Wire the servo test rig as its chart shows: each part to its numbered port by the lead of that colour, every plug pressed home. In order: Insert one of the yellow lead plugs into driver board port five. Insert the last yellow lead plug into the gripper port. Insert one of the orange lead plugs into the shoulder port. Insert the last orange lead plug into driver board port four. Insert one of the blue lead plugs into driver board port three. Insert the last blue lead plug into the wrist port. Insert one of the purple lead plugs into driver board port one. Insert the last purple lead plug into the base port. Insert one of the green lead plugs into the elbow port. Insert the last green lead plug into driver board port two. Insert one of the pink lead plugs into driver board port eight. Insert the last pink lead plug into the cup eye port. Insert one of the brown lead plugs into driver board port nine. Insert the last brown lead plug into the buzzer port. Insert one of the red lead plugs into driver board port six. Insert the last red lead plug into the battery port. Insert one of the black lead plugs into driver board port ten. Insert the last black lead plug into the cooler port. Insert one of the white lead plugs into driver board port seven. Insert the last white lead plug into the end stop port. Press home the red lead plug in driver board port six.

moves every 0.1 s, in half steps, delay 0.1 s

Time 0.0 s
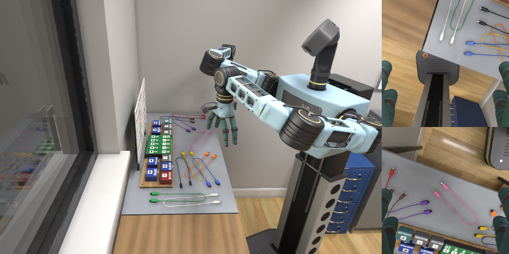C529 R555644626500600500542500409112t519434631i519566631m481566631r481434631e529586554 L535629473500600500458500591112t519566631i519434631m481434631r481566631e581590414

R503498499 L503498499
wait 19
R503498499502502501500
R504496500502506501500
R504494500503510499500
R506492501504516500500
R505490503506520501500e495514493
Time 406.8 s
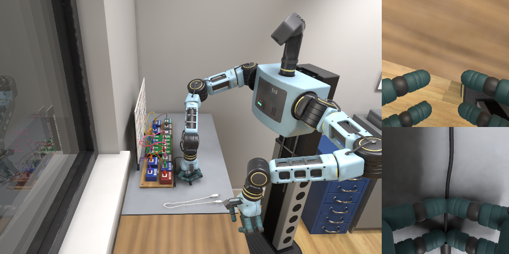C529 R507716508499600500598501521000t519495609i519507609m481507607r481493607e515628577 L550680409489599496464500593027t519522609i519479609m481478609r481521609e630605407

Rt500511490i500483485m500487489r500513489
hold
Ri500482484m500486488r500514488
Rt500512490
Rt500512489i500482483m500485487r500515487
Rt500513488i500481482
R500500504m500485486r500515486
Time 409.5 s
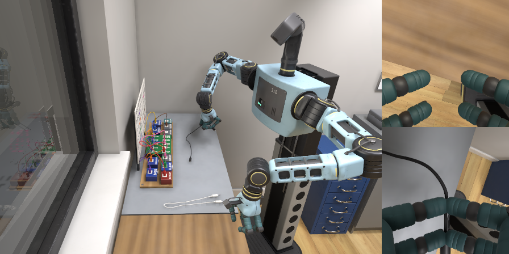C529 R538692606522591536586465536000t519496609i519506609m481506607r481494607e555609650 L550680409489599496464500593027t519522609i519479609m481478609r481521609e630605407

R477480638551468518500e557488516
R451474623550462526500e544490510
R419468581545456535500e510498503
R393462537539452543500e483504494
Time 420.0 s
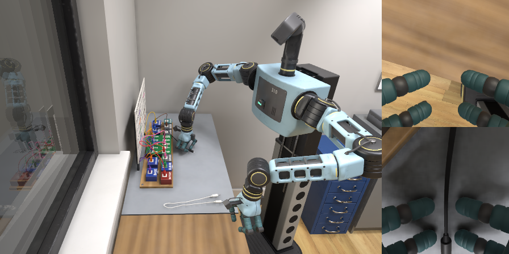C529 R503716572500600501560500580017t519483608i519517609m481517608r481484608e531622631 L550680409489599496464500593027t519522609i519479609m481478609r481521609e630605407

Rt500505500i500495500m500495500r500505500
Rt500505501i500495501m500496501r500504501
R503506504m500496501r500504501
Rt500504501i500496501m500496501r500504501
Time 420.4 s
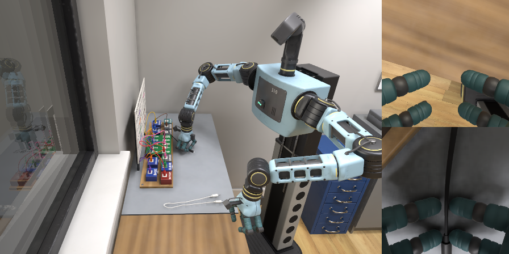C529 R503716572500600501560500580005t519490608i519511608m481511608r481490608e531622631 L550680409489599496464500593027t519522609i519479609m481478609r481521609e630605407

Rt500505501i500495501m500501501r500499501
Rt500505500i500495500
Rt500502498i500497498m500497498r500503498
Rt500507494i500489491m500488492r500512492
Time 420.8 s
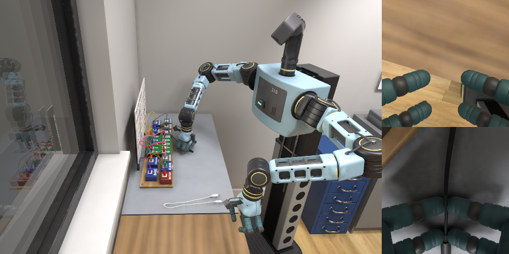C529 R503716572499600501560500580000t519493610i519508610m481510609r481490609e531622631 L550680409489599496464500593027t519522609i519479609m481478609r481521609e630605407

R503506504t500511490i500482484m500482485r500518485
Rt500512489i500481482m500482483r500518483
Rt500511491i500483485m500483485r500516485
Rt500509493i500486487m500487490r500514488
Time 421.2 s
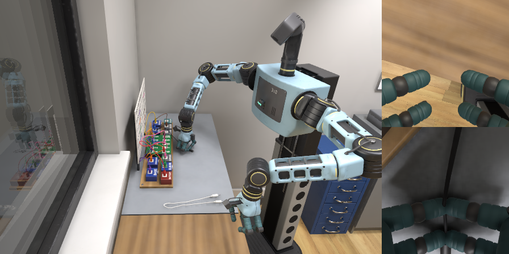C529 R502716572500600501560500580000t519495607i519506607m481505606r481494607e531622631 L550680409489599496464500593027t519522609i519479609m481478609r481521609e630605407

Ri500485487
Rm500486489
Rt500510492i500484486r500515487
R502500501i500484485m500485488
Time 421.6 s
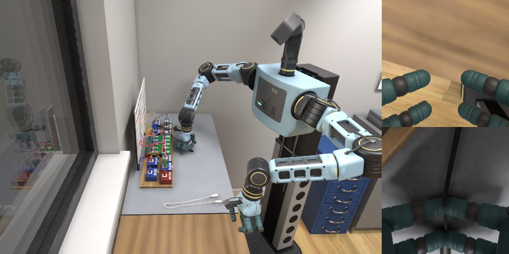C529 R503716572500600500560500580000t519495607i519506608m481505606r481494607e531622631 L550680409489599496464500593027t519522609i519479609m481478609r481521609e630605407

R502484505t500510491m500485487r500516486
R501462516503500504500i500483484
R499438539516498521500t500510492i500485486m500486488r500515487
R496422563530498539500t500508494i500487489m500488490r500512490
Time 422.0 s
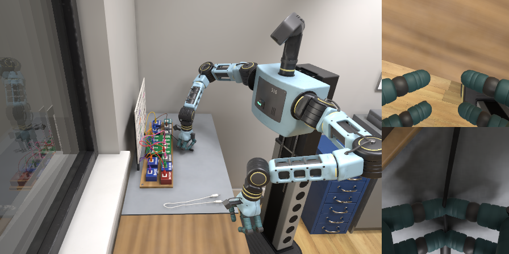C529 R503713573500600501560500580000t519495607i519505608m481506607r481494607e532621633 L549680409489599496464500593027t519522609i519479609m481478609r481521609e630605407

R495424575541496553500t500509493i500486487m500487488r500514488
R489430577545498559500t500510491i500484485m500485486r500515486
R486440575547498563500t500511491i500483484m500484485r500516485
R484444574547498563500
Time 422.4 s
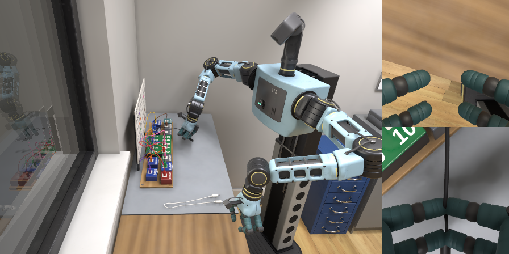C529 R501700585472594521559500581000t519495607i519506608m481506607r481494607e539616640 L550680409489599496464500593027t519522609i519479609m481478609r481521609e630605407

R482446578547496563500t500510492i500485486m500486487r500515487
R480446582545496562500t500508494i500487489m500488490r500512490
R473446587542492565500t500506496i500489492m500490493r500510493
R469446592540488564500t500505497i500492494m500493495r500507495
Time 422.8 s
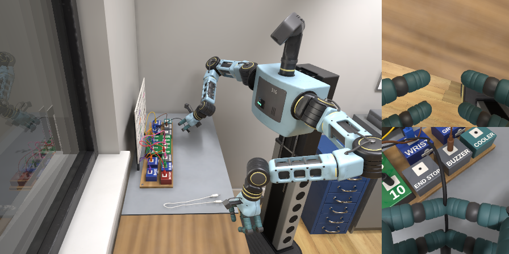C529 R496690600440568542557499582000t519495607i519506608m481506607r481494607e542616642 L550680409489599496464500593027t519522609i519479609m481478609r481521609e630605407

R460448596534482563500t500503498i500494496m500495497r500505497
R455452596528474560500
R451460592524462556500t500504497i500493495m500494496r500506496
R447468586519452552500t500505497
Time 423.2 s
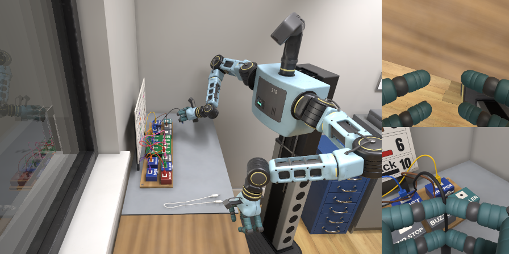C529 R489680616417531546549502587000t519495608i519506609m481506608r481494608e550613647 L550680409489599496464500593027t519522609i519479609m481478609r481521609e630605407

R443480577516444545500i500492494m500493495r500507495
R442494570512440539500t500506496i500491493m500492494r500508494
R442516561511442532500
R445536549510448525500i500490492m500491493r500509493
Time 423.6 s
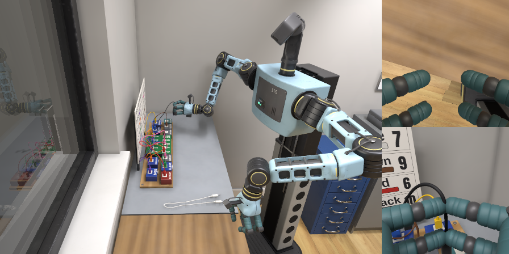C529 R478675629402500519519504598000t519495608i519506609m481506608r481494608e557610650 L550680409489599496464500593027t519522609i519479609m481478609r481521609e630605407

R456554532506464516500t500507495
R468560516i500489491m500490492r500510492
R484544506501494503500
R495522502t500508494i500488490m500489491r500511491
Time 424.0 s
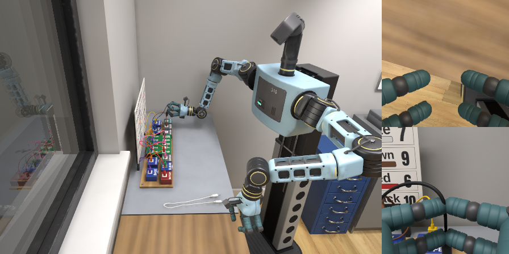C529 R469683636401488494494500600000t519495608i519506609m481506608r481494608e549618646 L549680409489599496464500593027t519522609i519479609m481478609r481521609e630605407

Ri500487489m500488490
Rr500512490
Rt500506496i500490493m500491494r500509494
R502500501499500497500t500505496i500491493m500492494r500508494
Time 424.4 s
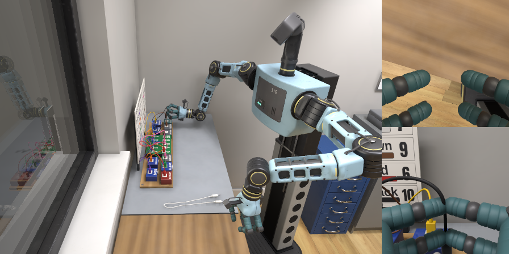C529 R468686636401488494493500600000t519495608i519506609m481506608r481494608e547620644 L550680409489599496464500593027t519522609i519479609m481478609r481521609e630605407

R503502499498500495500
R503504499498500490500t500506496
R505504498499500488500
R505504498499500488500
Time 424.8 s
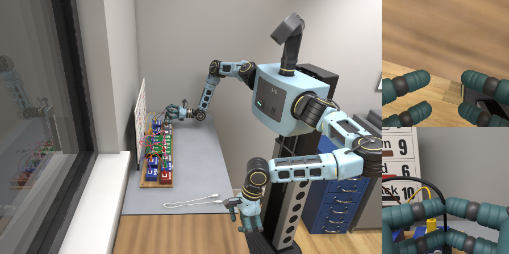C529 R468686636401491494494501600000t519495608i519506609m481506608r481494608e548619645 L550680409489599496464500593027t519522609i519479609m481478609r481521609e630605407

R503504499
R502504501500500496500
R502506501
R502508501
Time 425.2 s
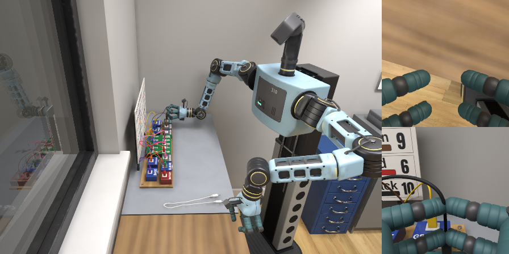C529 R468687636400496494494502600000t519495608i519506609m481506608r481494608e549618646 L550680409489599496464500593027t519522609i519479609m481478609r481521609e630605407

R502510501
R502510501
R503508499
Rt500507495i500489491m500490491r500510492
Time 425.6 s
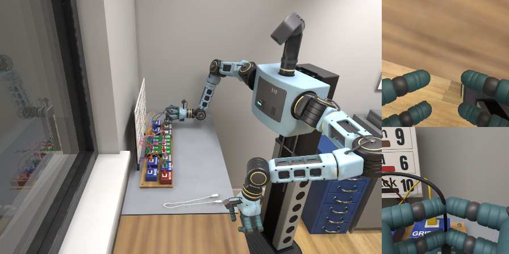C529 R468689636400496494494502600000t519495608i519506609m481506609r481494608e548619645 L550680409489599496464500593027t519522609i519479609m481478609r481521609e630605407

Rt500508493i500487489m500488489r500512490
Rt500509492i500485487m500486487r500514488
Rt500510491i500484485m500484485r500515486
Rt500512489i500482482m500482482r500517483
R502506501t500512490
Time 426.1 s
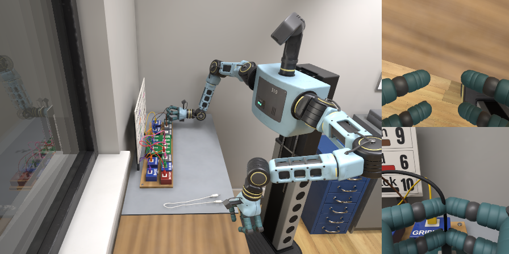C529 R468689636400496494494502600000t519495608i519506609m481507609r481494608e548619645 L550680409489599496464500593027t519522609i519479609m481478609r481521609e629605407

R502510501
R503514499
R504514500
R504516502
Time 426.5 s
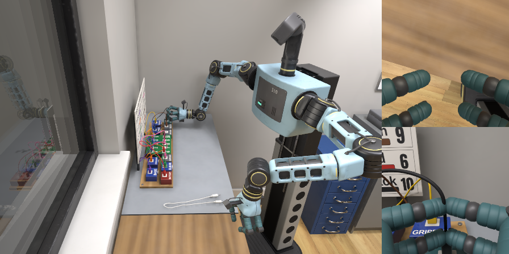C529 R468690635400496494494502600000t519496608i519506608m481506609r481494608e547620644 L550680409489599496464500593027t519522609i519479609m481478609r481521609e629605407

R504520502
R504522502
R504518502
hold
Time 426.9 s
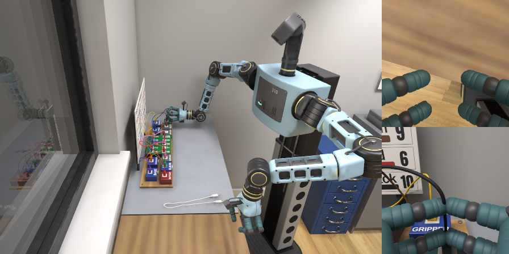C529 R468691636400495494494501600000t519496608i519506608m481506609r481494608e547621644 L550680409489599496464500593027t519522609i519479609m481478609r481521609e629605407

R502518501
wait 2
R502512501t500509492i500485485m500485485r500515486
R502508501t500499497i500496493m500495493r500504494
R502504501t500489501i500510500m500509499r500490500
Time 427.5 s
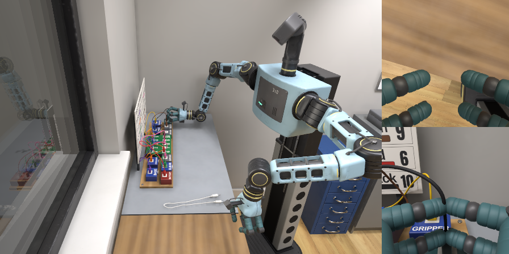C529 R469691636400496494494501600000t519496608i519506608m481507609r481494608e547622644 L550680409489599496464500593027t519522609i519479609m481478609r481521609e629605407

R504500502t500485502i500515501m500514500r500485501
R515494501t500485502i500517502m500516501r500483502
R530492501t500492501i500510501r500490501
R554488504i500504500m500504500r500496500
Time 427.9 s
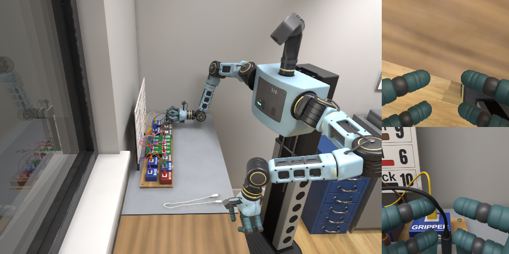C529 R469691636400497494494502600020t519482609i519518609m481517608r481482609e547620644 L549680409489599496464500593027t519522609i519479609m481478609r481521609e629605407

R573488505
R587484504m500499500r500501500
R592482498500498500500
R584474461499492488500
